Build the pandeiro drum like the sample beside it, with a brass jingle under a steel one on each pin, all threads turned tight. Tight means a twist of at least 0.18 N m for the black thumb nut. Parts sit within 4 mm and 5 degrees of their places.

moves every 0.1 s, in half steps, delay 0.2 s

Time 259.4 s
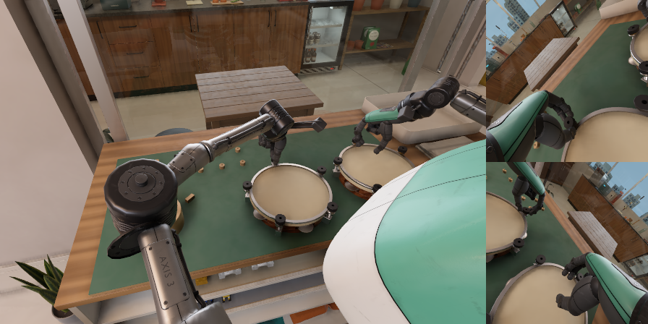C541 R591612398500600500439500579036t515521624i524573626m507572625r490540566l478539560e662584312 L522622396499600499476499403017t516469624i524437625m506437625r490457555l478458551e462573302

L498502494500600497500e545562535
L499500493500596497500
L506498489500594500500
L512500484501574499500
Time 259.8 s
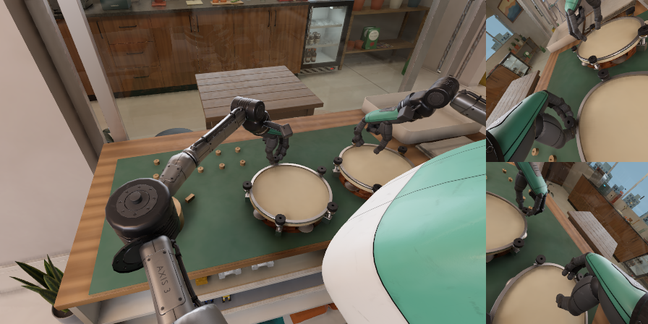C541 R591612398501600500439500579036t515521624i524573626m507572625r490540566l478539560e662584312 L521622396500600499425499434017t517469624i524437626m506437625r490457555l478458551e462581304

L512500481501540499500
hold
hold
hold
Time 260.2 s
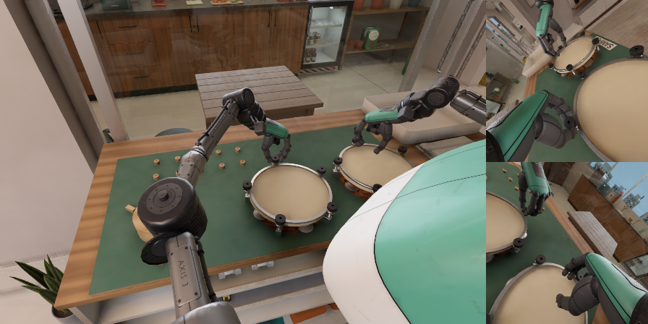C541 R591612398501600500439500579036t515521624i524573626m507572625r490540566l478539560e662584312 L521622396501600500405500468016t516469624i524438625m506437625r490457555l478458551e471585309

Lt501485495i498509497m500506498
L511496482t500496499i499503499m500502499
L511484482t500501500i500499500m500499500
L509474484501498501500i500499500m500499500
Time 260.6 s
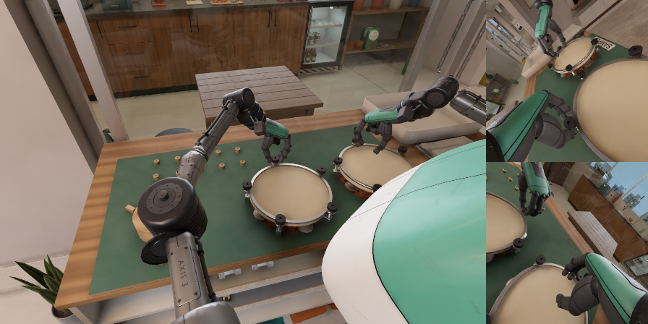C541 R591612398501600500439500579036t515521624i524573626m507572625r490540566l478539560e662584312 L521622396501600499405500468018t516469624i524437626m506437625r490457555l478458551e471585309

L503474489503468503500t500501500i500498500m500498500
L502486490501438504500t500502500i500498500m500497500
L502496490501420501500t500506500i500494500m500494500r500502504l501502503
L499498496501408501500l500501503
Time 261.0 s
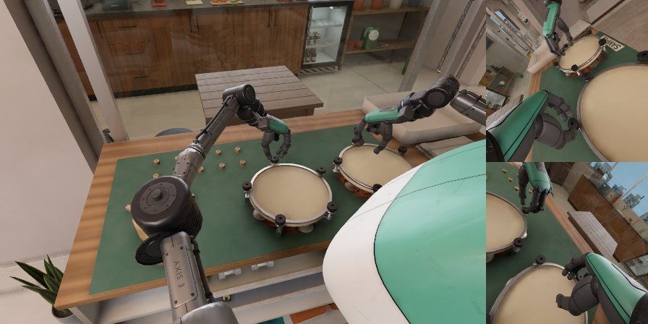C541 R591612398500600500439500579036t515521624i524573626m507572625r490540566l478539560e662584312 L521618396499600499414499449022t516471624i524435626m506435625r490457555l478458551e466583306

L500500494501400501500t499504500r500502507l501502506
L503500495503394500500r500500504l500501503
L503500495501392499500r500500503l501502503
L503500495500388500500r500500502l501501503
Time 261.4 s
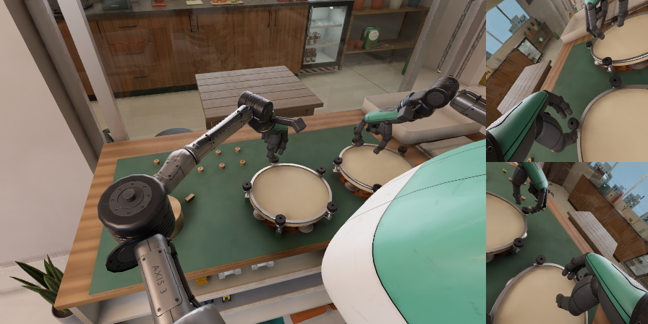C541 R591612398500600500439500579036t515521624i524573626m507572625r490540566l478539560e662584312 L521618395499600500465499407032t515476624i524430626m506430625r490459562l478460556e461575302

L503502495500382500500r500500502e594480540
L503502497501378501500r500500502
L504500496501378501500r500500502l500500501e636504545
L503502492500408500500
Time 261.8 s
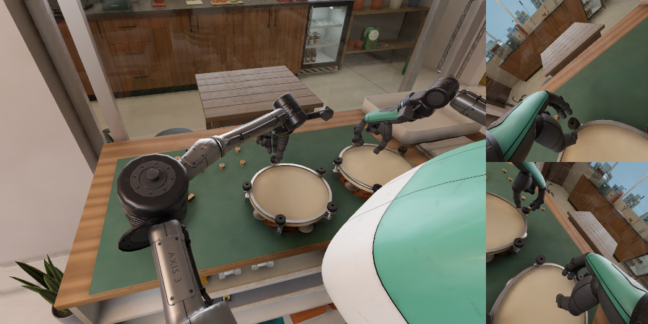C541 R591612398501600500439500579036t515521624i524573626m507572625r490540566l478539560e662584312 L521618396500600500532500405032t515477624i524430626m506430625r490459564l479461559e468569304

L502502490499452501500r500501501
hold
hold
hold
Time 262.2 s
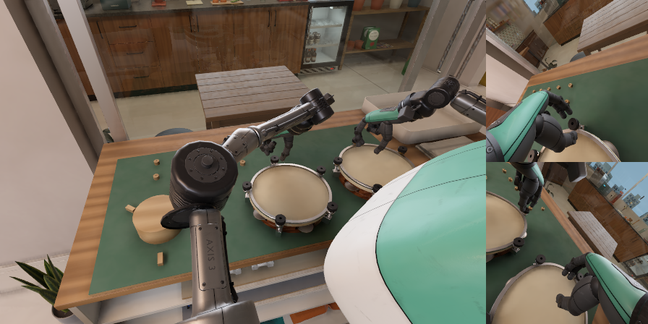C541 R591612398501600500439500579036t515521624i524573626m507572625r490540566l478539560e662584312 L522618395499600500576501434032t515477624i524430626m506430625r490460566l479461559e485567309

hold
L503504495t500499500i500502500
L502518496500500497500t500494500i500506500m500505501
L502530496t500489500m500511501
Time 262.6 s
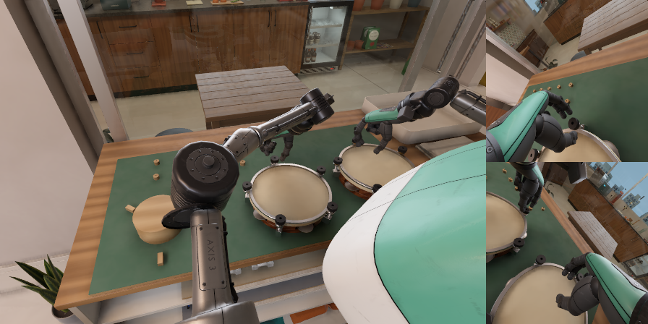C541 R591612398500600500439500579036t515521624i524573626m507572625r490540566l478539560e662584312 L522618395499600500575501434032t515477624i524430626m506430625r490460566l479461559e485567309

L499526496t500495500i500506500m500510500
L500512494500508500500t500496500i500501500m500501499
L502506496499548499500t500496499i499503499m500504498
L502506496499590499500t501486496i499506498m500507497r500500498l500499498e436518488
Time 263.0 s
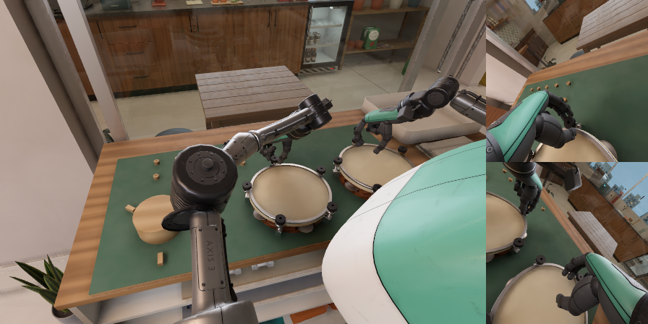C541 R591612398501600500439500579036t515521624i524573626m507572625r490540566l478539560e662584312 L522621396500600500574500433020t515471625i524436626m506436626r490460566l479461559e484569310

L499504496500614497500t502479492i498511496m500512495r500500497l501500497
L499502493501620499500t502478492i499511497m499512496l501499497
L500502494501616499500m499513495r500500497l501499497e445556490
L499502496501610499500r500500497
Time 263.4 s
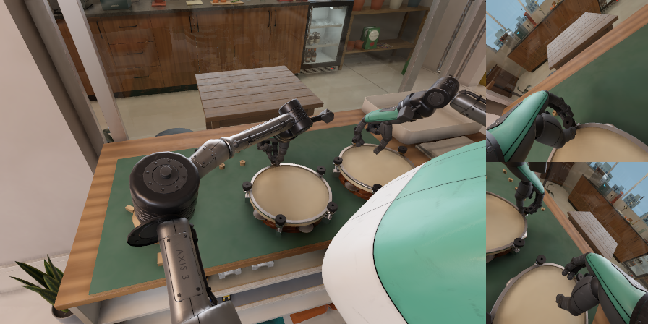C541 R591612398500600500439500579036t515521624i524573626m507572625r490540566l478539560e662584312 L522622396500600499514499401017t516468624i524437625m506436625r490460563l479461557e467571304

L499502496500606497500t501479492l500500498
L499502496500602497500r500500497l500500498
L500502497501600499500e549556534
L500502497501596499500t500478492m500511496r500499497l500499498
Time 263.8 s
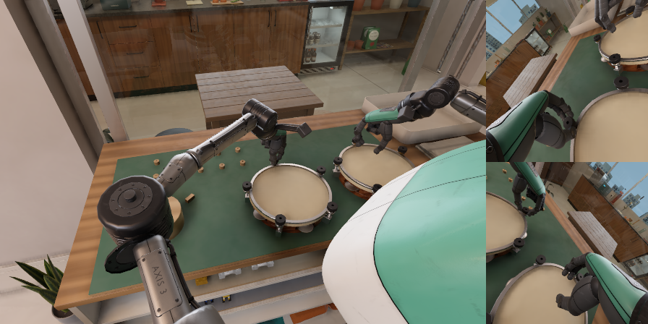C541 R591612398500600500439500579036t515521624i524573626m507572625r490540566l478539560e662584312 L521622396500600499451499413017t516469624i524438625m506437625r490460561l479460554e460578302

L508500491500596500500
L512502487500574500500
L514502482501540499500r500499498l500499499
L515500481
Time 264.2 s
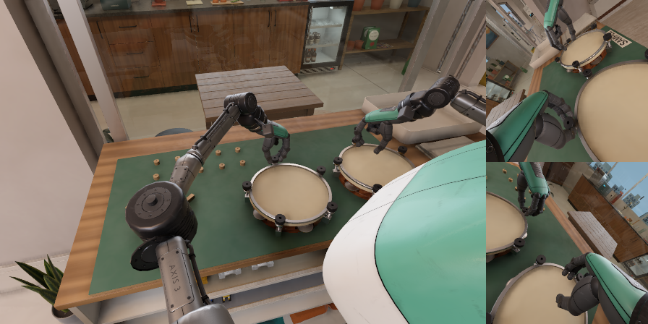C541 R591612398501600500439500579036t515521624i524573626m507572625r490540566l478539560e662584312 L521622396500600499407500463017t517469624i524438625m506437625r490459558l479459552e470586308

hold
Lr499498499
Lt500485495i499506498m500507497r500499500
Lt500496499i500501499m500502499r500501500
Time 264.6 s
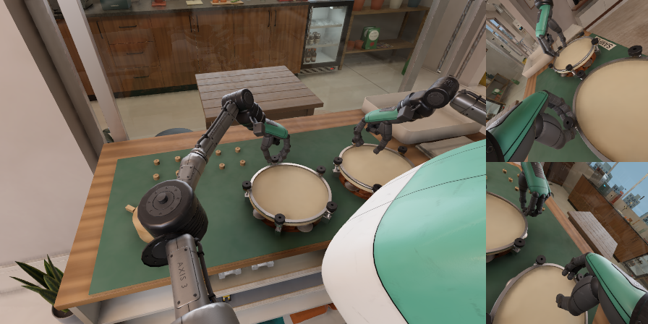C541 R591612398501600500439500579036t515521624i524573626m507572625r490540566l478539560e662584312 L521622396501600500405501468017t516469624i524438625m506437625r490458556l478458551e471586309

L514494482t500501500i500499500m500499500
L514480482t500501500i500499500m500499500r500501500
L511472485501494501500t500501500i500498500m500498500
L502476490503460503500t500502500i500498500m500498500e500486500
L502488490501432504500t500505500i500493500m500494500r500501502l500501501
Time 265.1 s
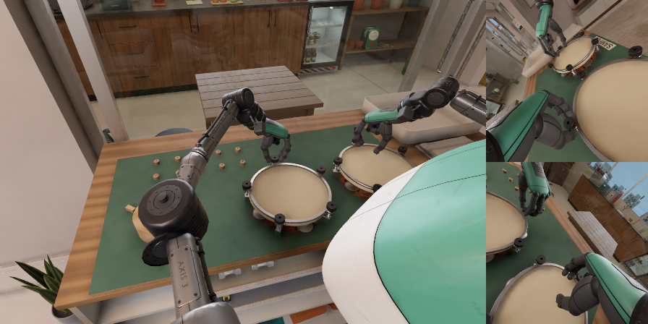C541 R591612398501600500439500579036t515521624i524573626m507572625r490540566l478539560e662584312 L521620396501600499406501467021t516471624i525436625m506435626r490459556l478458551e471585309

L500494492501414501500r500501504l500501503
L499498496501404501500i499496500l500501503
L500500494501398501500t499502500r500500506l501502504e507464496
L503500495501394499500l501501505
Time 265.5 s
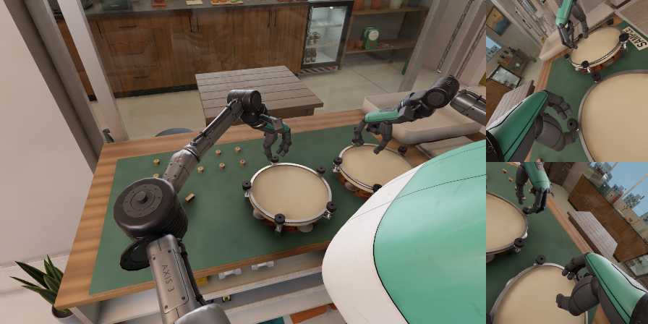C541 R591612398500600500439500579036t515521624i524573626m507572625r490540566l478539560e662584312 L521618396499600500431499427031t516476624i524430625m506430626r490460559l478459553e461579303

L503500495501390499500r500500504
L503502495501386499500e577474533
L504502496501382501500r500500502l500500502
L503500497501378501500e623498545
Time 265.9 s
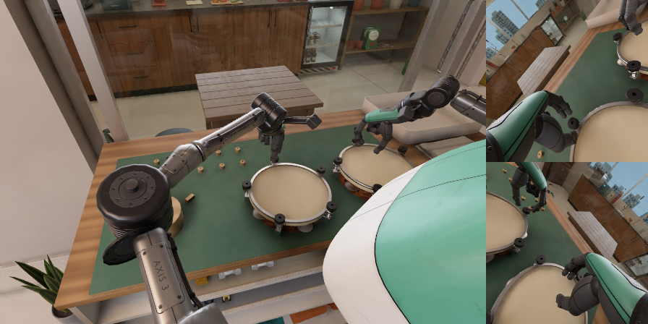C541 R591612398501600500439500579036t515521624i524573626m507572625r490540566l478539560e662584312 L521618396499600500498500400032t515477624i524430625m506429626r490460564l479461558e466569303

L505500493500382500500
L505502490500420500500
L503504489
L499504493497492500500
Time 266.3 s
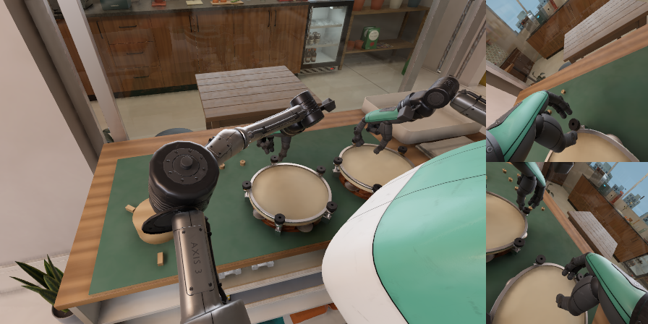C541 R591612398501600500439500579036t515521624i524573626m507572625r490540566l478539560e662584313 L521617396499600501570501429033t515477624i524430625m506429626r490460566l479461560e484566309

hold
hold
hold
L502502493
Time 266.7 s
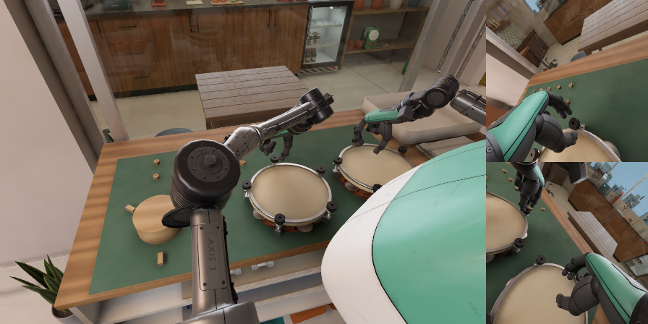C541 R591612398501600500439500579036t515521624i524573626m507572625r490540566l478539560e662584313 L521618396499600500576501434033t515477624i524430625m506429626r490460566l479461560e486566309

L502504493t500498500i500502500m500503500
L502516496t500492500i500507500m500508500
L503530497500500497500t500496500i500504500m500503500
L503526497t501491498i500504499m500504498r500500499l500500499
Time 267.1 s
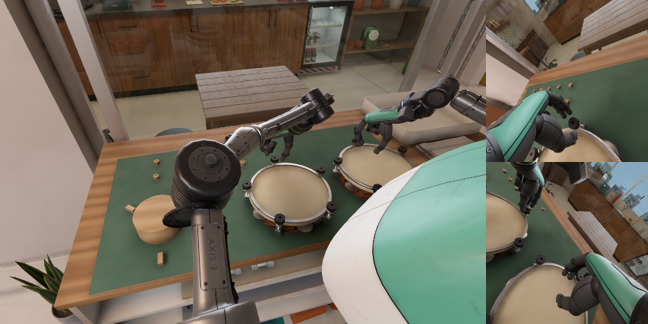C541 R591612398501600500439500579036t515521624i524573626m507572625r490540566l478539560e662584312 L522618396499600500575501434030t515476624i524431625m506431626r490460566l479461560e486567309

L503514495500506497500t500498500i500501500m500501500r499500500l500501500e519520510
L500504494500542500500t500497500i500501500m501500500l501500500
L499502496500586500500t500497499i499503499m500502499
L498506494500614500500t501488496i499507498m500507497r500500497l500500498e417530485
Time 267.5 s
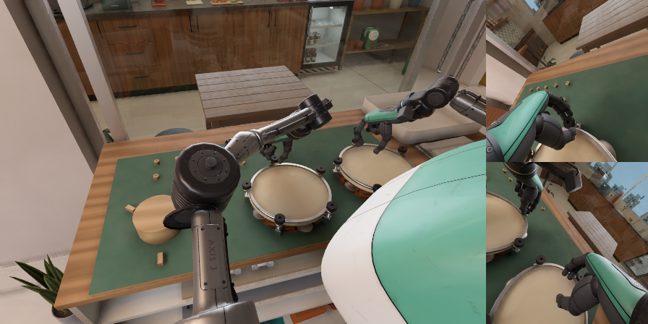C541 R591612398501600500439500579036t515521624i524573626m507572625r490540566l478539560e662584312 L522622396500600500573500432021t515470624i524434625m506434625r490460566l479461560e483567309

L498504494500620497500t501486495i499508498m500508497l500500497
L498502494500614497500t501485495m500507498l501500497
L498502494501608499500t501484495i499509498m500508498r500500497l501499497
L498502494501604499500t502482494i498509497m500509497e491564511
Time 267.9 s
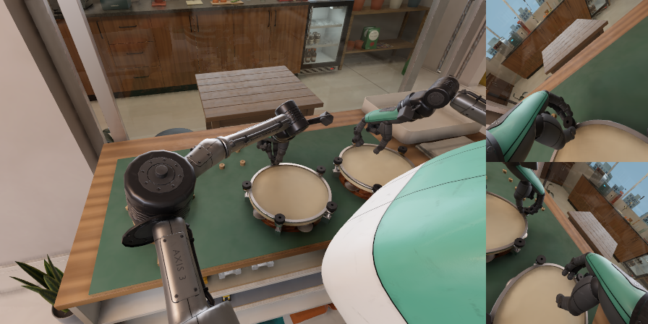C541 R591612398500600500439500579036t515521624i524573626m507572625r490540566l478539560e662584312 L521622396500600500506500400018t515468623i524435625m506435624r490460563l479461557e464571303

L499502496500602500500r500500497l500500498
L499502496500602500500t501481494i498510497m500510497r500499497l500500498
L498502494500598500500t500481493l500500498
L503500489500598500500m500508497
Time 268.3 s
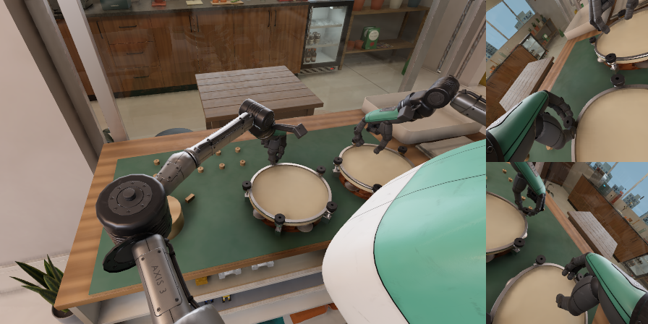C541 R591612398500600500439500579036t515521624i524573626m507572625r490540566l478539560e662584312 L521622396500600500446500416017t516468623i523436625m506436624r490460561l479460555e460578302

L509500484501576499500t500491498i499505499m500504499
L511500482501542499500t500501500i500501500m500500499r500501501l500500501
L512490481t500501500i500499500m500499500
L512474481t499502500i500499500m500499500
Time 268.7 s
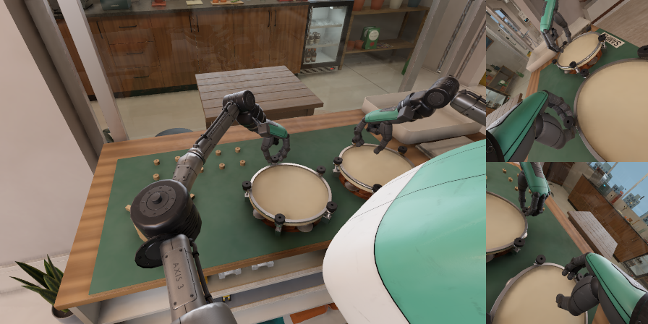C541 R591612398501600500439500579036t515521624i524573626m507572625r490540566l478539560e662584312 L521622396501600500407500463017t517468624i524435625m506436625r490459558l479460553e470586308

L508470488501480501500t500502500i500498500m500498500e524484508
L502478493501446501500t500503500i499497499m500497499
L503492492501420501500t499505500m500497500r500500502l501500502
L502496493501406501500t499505500i500498500l500500503
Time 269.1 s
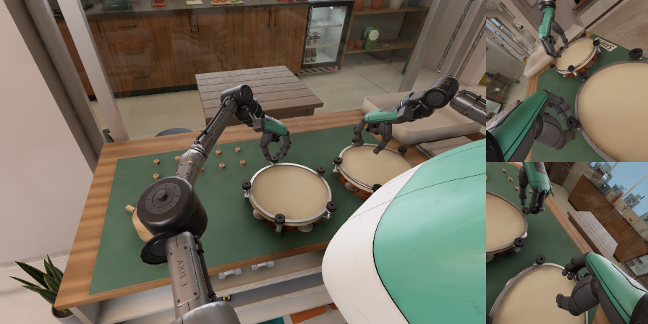C541 R591612398500600500439500579036t515521624i524573626m507572625r490540566l478539560e662584312 L520619396501600500409500459022t517470624i524433625m506433625r490460560l478460554e467582307

L503498495500400500500m500498501e499464493
L504500496500396500500i501499501r500500502l500500502
L504500496500394500500r500500502
L506502495500392500500t499501501r500500502l501500502
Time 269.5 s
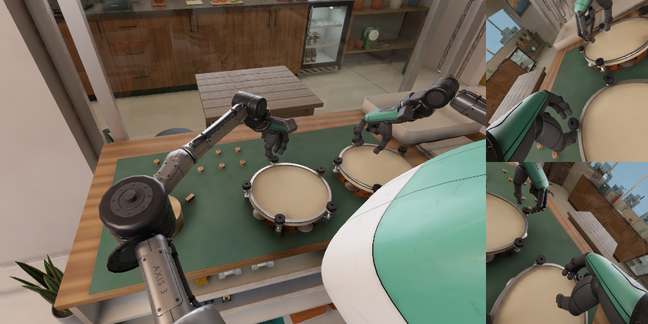C541 R591612398501600500439500579036t515521624i524573626m507572625r490540566l478539560e662584312 L521618396500600500452500412030t516475624i524430625m506430625r490460562l478460557e461573301

R500500497 L504502496500388500500r500500502e589478536
L504502496500382500500r500500502
L504500496500378500500r500500502l500501501e633504547
L505502493499396501500
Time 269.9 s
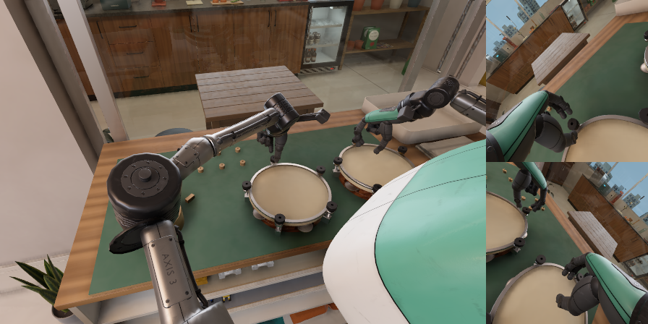C541 R591612398501600500439500579036t515521624i524573626m507572625r490540566l478539560e662584312 L521618396500600500515500401032t515477625i524430626m506430625r490460564l479460559e468566303

L505500490499438501500
hold
hold
L500504494
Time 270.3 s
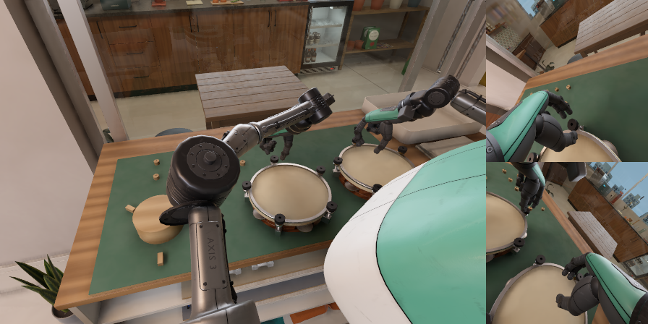C541 R591612398500600500439500579036t515521624i524573626m507572625r490540566l478539560e662584312 L522617396500600501575500434032t515477625i524430626m506430625r490460566l478461560e486564308

hold
Lt500497500i500503500m500502500
L499516493t500494500i500506500m500507500
L496532493t500494500i500506500m500511500
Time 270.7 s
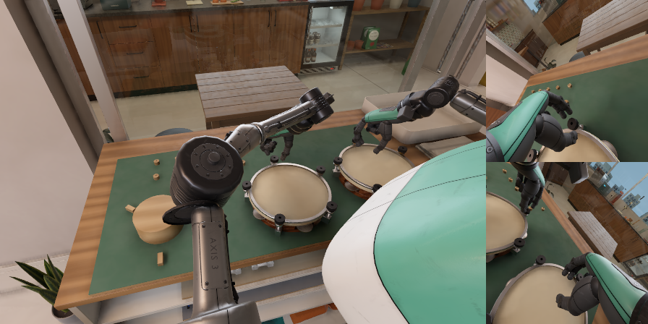C541 R591612398501600500439500579036t515521624i524573626m507572625r490540566l478539560e661584312 L522618396500600500575500434032t515477625i524430626m506430625r490460566l478461560e486565308

L496530496t500494500i500507500m500505500
L500516494499504499500t500495500i500506500m501500500
L503506495499538499500t500497499i499502499m500503499e486516502
L500504494499582499500t501488496i499505498m500508497r500499498l501499498
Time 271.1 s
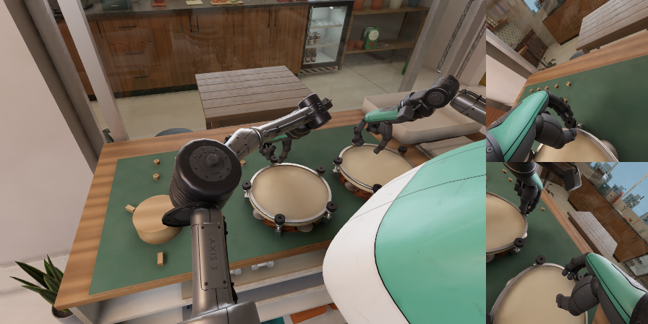C541 R591612398501600500439500579036t515521624i524573626m507572625r490540566l478539560e661584312 L521622396500600500575500434020t515471625i524437626m506436626r490460566l478461560e485566309

L498504494500612500500t502481493i498510496m499513495r500500497
L498504494501620499500t502478492i498512496m500514494l501500497e420544485
L498502494500616497500r500500497l501500497
L498502494500610497500r500500497
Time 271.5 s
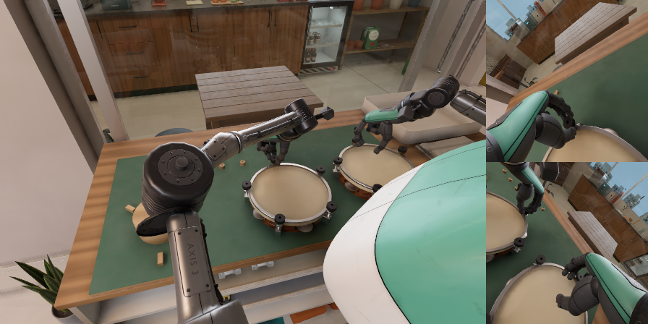C541 R591612398500600500439500579036t515521624i524573626m507572625r490540566l478539560e662584312 L521622396499600500527500404017t516468624i524437625m506436625r490460564l479460558e469567304

L499502496500604497500m499513495r500500497l500500498
L498500494501602499500t500479492r500500497l500500498
L498500494501600499500e542564538
L499500496501594499500r500499497l500499498
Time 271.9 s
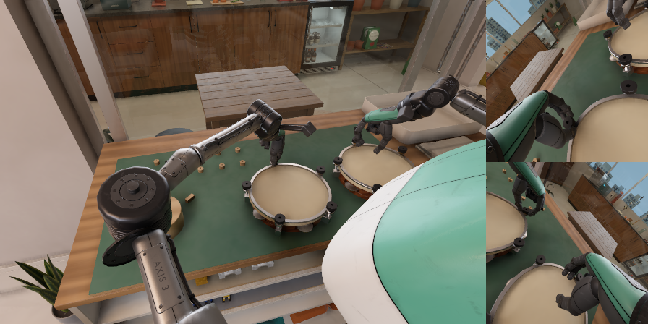C541 R591612398500600500439500579036t515521624i524573626m507572625r490540566l478539560e662584312 L521622396500600499462499408017t516469624i524438625m507437625r490460561l479461555e461575302

L503500492500592500500e599552551
L511500485500580500500t500487496i499506498m500507497r500500499l500500499
L512500481499548499500t500498500i500501500m500501500r500501501l500501501
L515492478t500501500i500499500m500499500
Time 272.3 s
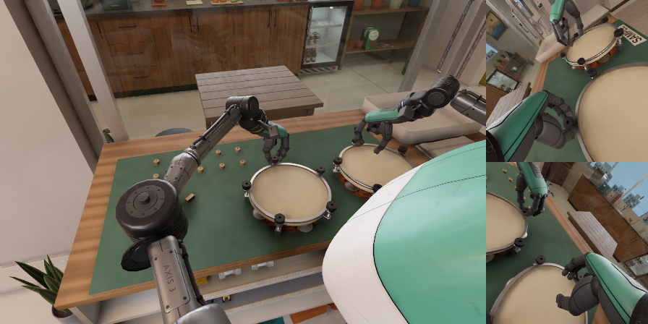C541 R591612398501600500439500579036t515521624i524573626m507572625r490540566l478539560e662584312 L520622397499600500410500457017t516469624i524438625m506437625r491459557l479460553e469586308

L515478478501508501500t500501500i500498500m500498500r500500501
L512470484501492501500t500501500i500498500m500498500
L503476492501460501500t500502500i500497500m500498500
L502490493501432501500t500505500i500494500m500495500r500500502l501500502
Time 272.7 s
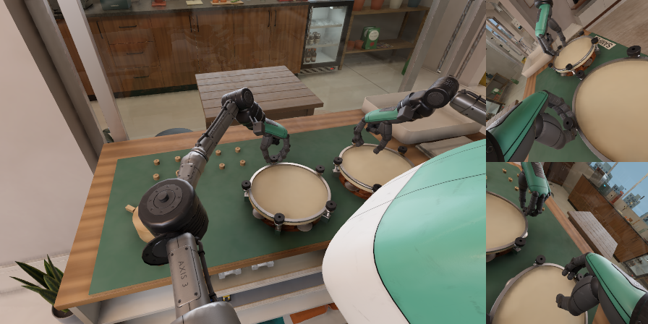C541 R591612398501600500439500579036t515521624i524573626m507572625r490540566l478539560e661584312 L520620396500600500405500468021t516471624i524436625m506434626r491460559l478461554e471585309

L500496492500416500500t499505500l500500502e475484487
L500498494500404500500r499499504
L503498495500398500500r499499504l500500502
L506500495500394500500e531464510
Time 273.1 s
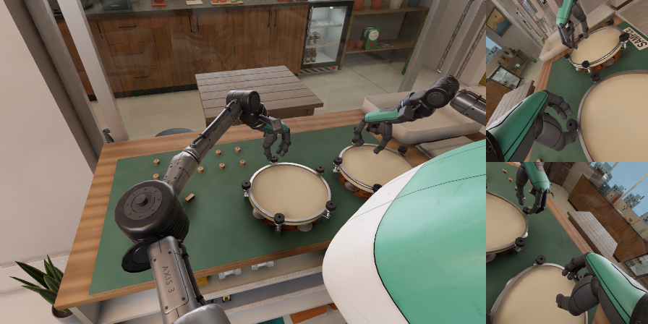C541 R591612398501600500439500579036t515521624i524573626m507572625r490540566l478539560e662584312 L521618396500600500431500428030t516475624i524431625m506430626r491460561l479461555e461579303

L504500496500390500500r500500502l500500502e554460519
L503502497500386500500r500500502l500500502
L504500496501382501500
L505504493499380501500l501500502e623502548
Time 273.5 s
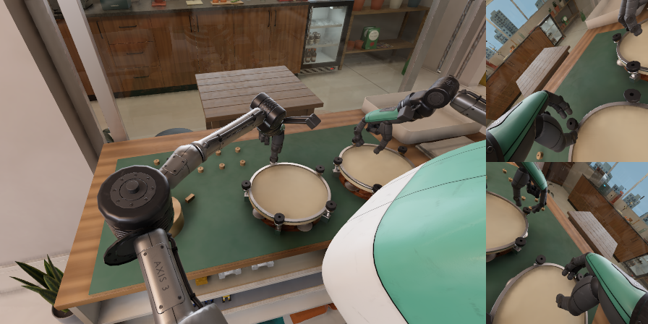C541 R591612398501600500439500579036t515521624i524573626m507572625r490540566l478539560e662584313 L521618396500600499488499401032t515476624i524430625m506430626r490460564l478461557e463571302

L505502493499384501500r500500501e636512545
L503502492499420501500
L502500490499464501500
L499502490
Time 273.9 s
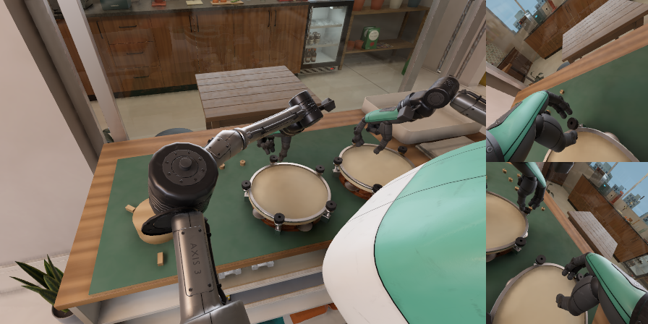C541 R591612398501600500439500579036t515521624i524573626m507572625r490540566l478539560e661584313 L521618396500600500563500422032t515476624i524430625m506429626r490460566l479461559e480566308

hold
hold
hold
hold
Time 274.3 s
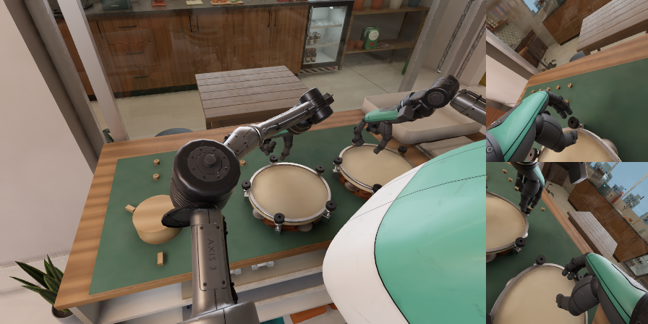C541 R591612398501600500439500579036t515521624i524573626m507572625r490540566l478539560e661584312 L522618396500600500575500433032t515476624i524430625m506429626r490460566l479461560e485566309

L500502494
hold
L502504496
hold
L500502494
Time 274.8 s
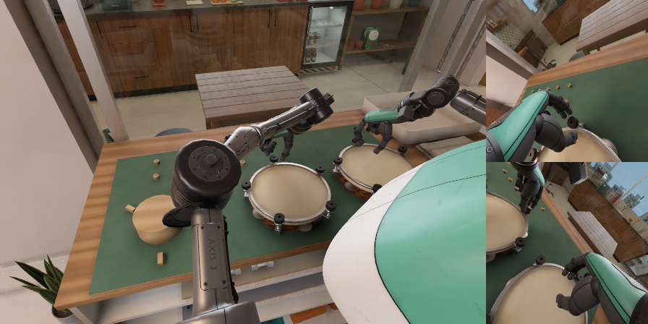C541 R591612398501600500439500579036t515521624i524573626m507572625r490540566l478539560e662584312 L522618396500600500575500433032t515476624i524430625m506429626r490460566l479461560e486566309

hold
L499508496t500495500i500505500m500506500
L499520499501500499500t500489500i500511500m500511500
L497528500t500495499i500503500m500503499r500500499
Lt500494498i499502499m500503498r500500498l500500498
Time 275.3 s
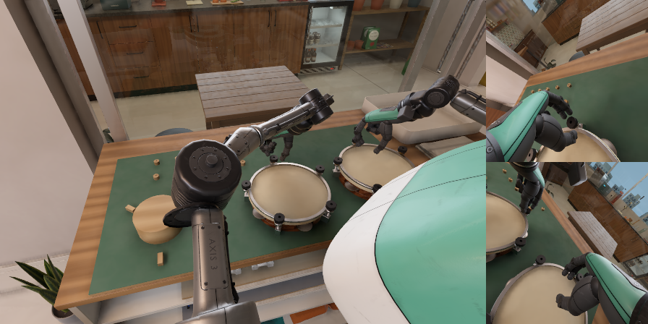C541 R591612398500600500439500579036t515521624i524573626m507572625r490540566l478539560e662584312 L522619396500600500575500433027t515474624i524432625m506432626r490460566l479461560e486567309

L500516494500520500500t500496498r500500497
L500508494500564500500t501492499i499504499m500505499r500500497l500500497
L498506494499602499500t501492499i500505499m500505499r500500497e423522486
L498506494499618499500t501491498i500505499m500506499l500499498
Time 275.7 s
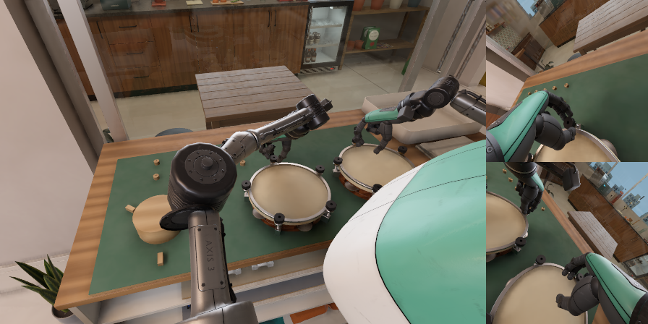C541 R591612398500600500439500579036t515521624i524573626m507572625r490540566l478539560e661584312 L521622397500600500562500422019t515469624i523435625m506435625r490460564l479461558e480568308

L498506494501618499500t500490497i499506498r500499498l500499498
L498506494501614499500t500489497r500499498e452560494
L498506494501608499500t500488496i499506498m500506498r500499498l500500498
L498504494500604500500
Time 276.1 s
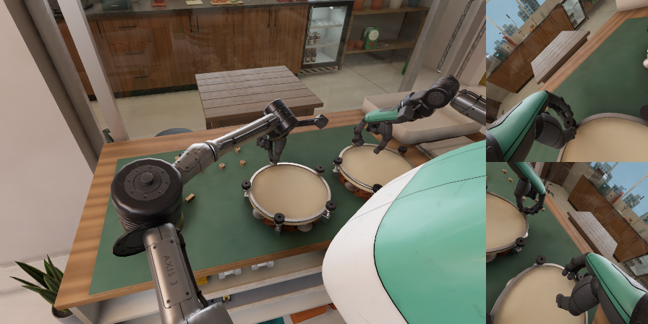C541 R591612398500600500439500579036t515521624i524573626m507572625r490540566l478539560e662584312 L521622397500600500497500400018t516469624i524436625m506436625r490459561l478460555e466571304

L498504494500602500500t499486496i499507499m500507498r500499498l501499499
L498504494500600497500
L499504490500596497500t499484495i498509498m500508497r500499498l500499499
L508504485501590499500t499488496i499507498m500506498r500500499l500500499
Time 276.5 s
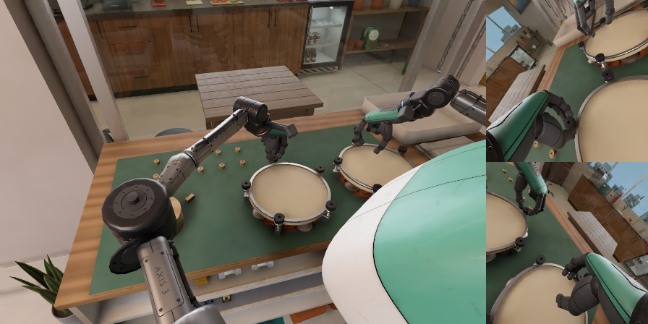C541 R591612398501600500439500579036t515521624i524573626m507572625r490540566l478539560e662584312 L520622397499600500426499432017t516468624i524436625m506436625r490458559l479459553e462583304

L511504482500560500500t500496499i500502499m500502499r500501500l500501500e594510540
L511500482500528500500t500501500i500499500m500499500r500500501
L512486481t500501500i500498500r500500501l500500501
L511474482501500501500t500502500i500498500m500498500
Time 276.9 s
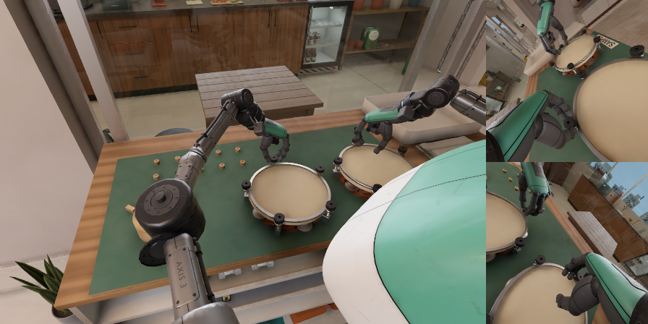C541 R591612398500600500439500579036t515521624i524573626m507572625r490540566l478539560e661584312 L520622397500600500406500467019t516469624i524436625m505435625r490458558l478460553e471585309

L503474489501468501500t500503500i500498500m500498500
L500486492500434500500t500505500i500496500m500496500r500500501l500500501
L503496492501414499500t500505500m501497500r500500502l501501503e474486489
L502498496501402499500t499504500m501498500r500500503l501502503e487468488
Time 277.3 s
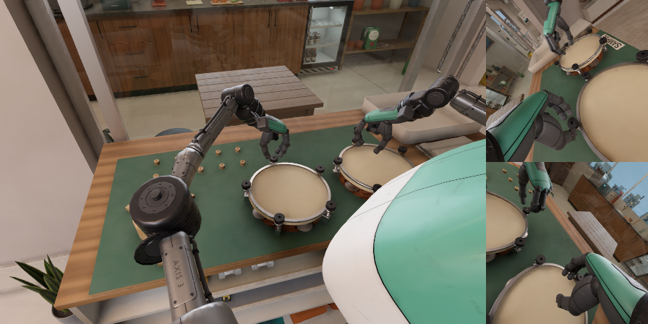C541 R591612398500600500439500579036t515521624i524573626m507572625r490540566l478539560e661584313 L520618396500600500415500448025t516472624i524433625m505432625r490458559l478459554e465582306

L503498497500398500500r499500503l501501504
L504500496500396500500m500499500l500501502
L506502498500394500500r500500502l500500502
L506502498500390500500l500500502e575474530
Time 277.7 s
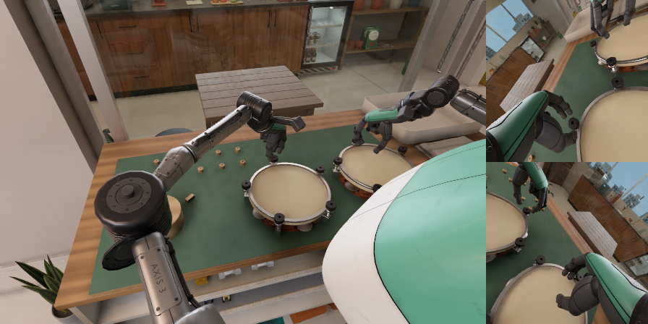C541 R591612398500600500439500579036t515521624i524573626m507572625r490540566l478539560e662584312 L520618396500600500459500409031t515476624i524430625m506430625r490458563l479461558e460575302

L506500498500384500500r500500502
L504500496500380500500r500501501e622496547
L504500496500380500500r500501501
L505502493500412500500
